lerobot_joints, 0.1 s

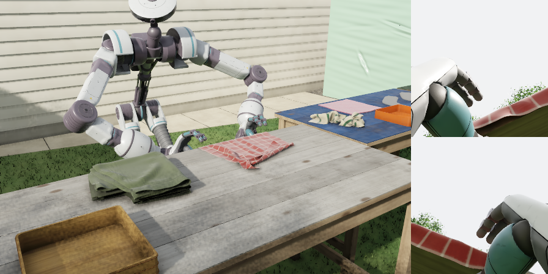R joints 90 38 -115 104 -82 -91 129, 683 -36 796, 95 31 -6, 5 2 100, 68, tips 21 14 153, 30 102 154, 6 102 154. L joints 65 65 -85 105 -96 -80 147, 670 310 801, 98 -19 -6, -6 1 -100, 69, tips 21 -13 154, 30 -102 155, 6 -102 155. Torso joints 370. Base. Camera 2004 -803 1383, -81 48 -33, 52 86 -2
{"right_j1.pos": 90.1, "right_j2.pos": 38.4, "right_j3.pos": -115.4, "right_j4.pos": 104.1, "right_j5.pos": -82.3, "right_j6.pos": -90.9, "right_j7.pos": 129.3, "right_grip.pos": 58, "right_thumb_x.pos": 21.4, "right_thumb_y.pos": 13.5, "right_thumb_z.pos": 153.1, "right_index_x.pos": 29.6, "right_index_y.pos": 102.4, "right_index_z.pos": 154.4, "right_middle_x.pos": 5.6, "right_middle_y.pos": 102.4, "right_middle_z.pos": 154.2, "left_j1.pos": 65.4, "left_j2.pos": 64.7, "left_j3.pos": -84.7, "left_j4.pos": 104.5, "left_j5.pos": -96.3, "left_j6.pos": -79.5, "left_j7.pos": 147.1, "left_grip.pos": 58, "left_thumb_x.pos": 21.3, "left_thumb_y.pos": -13.3, "left_thumb_z.pos": 153.6, "left_index_x.pos": 30.1, "left_index_y.pos": -102.2, "left_index_z.pos": 154.9, "left_middle_x.pos": 5.5, "left_middle_y.pos": -102.5, "left_middle_z.pos": 154.9, "t1.pos": 370.2, "forward.pos": 0.0, "left.pos": 0.0, "turn_left.pos": 0.0}

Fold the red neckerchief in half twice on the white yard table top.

{"right_j1.pos": 90.3, "right_j2.pos": 38.7, "right_j3.pos": -115.3, "right_j4.pos": 105.0, "right_j5.pos": -82.2, "right_j6.pos": -90.7, "right_j7.pos": 128.8, "right_grip.pos": 58, "right_thumb_x.pos": 21.3, "right_thumb_y.pos": 13.6, "right_thumb_z.pos": 153.1, "right_index_x.pos": 29.9, "right_index_y.pos": 103.1, "right_index_z.pos": 154.0, "right_middle_x.pos": 5.6, "right_middle_y.pos": 102.4, "right_middle_z.pos": 154.1, "left_j1.pos": 65.5, "left_j2.pos": 65.0, "left_j3.pos": -84.6, "left_j4.pos": 105.0, "left_j5.pos": -96.1, "left_j6.pos": -79.3, "left_j7.pos": 147.0, "left_grip.pos": 57, "left_thumb_x.pos": 21.3, "left_thumb_y.pos": -13.0, "left_thumb_z.pos": 153.5, "left_index_x.pos": 29.7, "left_index_y.pos": -102.3, "left_index_z.pos": 154.9, "left_middle_x.pos": 5.5, "left_middle_y.pos": -102.5, "left_middle_z.pos": 154.9, "t1.pos": 370.2, "forward.pos": -0.1, "left.pos": 0.0, "turn_left.pos": 0.0}
